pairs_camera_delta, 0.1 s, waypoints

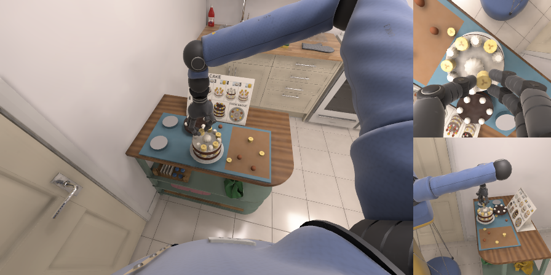R -23 -39 795, 2 62 78, -95 26 -18, 19, tips 0 -21 176, 15 21 177, -15 21 178. Base. Head -8 51. Camera 1635, 0 -62 -78

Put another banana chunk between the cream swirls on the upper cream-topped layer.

position x=-17 y=+9 z=-1 rotation rx=-0.1 ry=+0.5 rz=+1.6 grip=-14 thumb thumb_x=+0 thumb_y=+7 thumb_z=-2 index index_x=+0 index_y=-6 index_z=-2 middle middle_x=+0 middle_y=-5 middle_z=-2 | base forward=+0 left=-1 turn_left=+0.0 | head pan=+0.4 tilt=+0.0
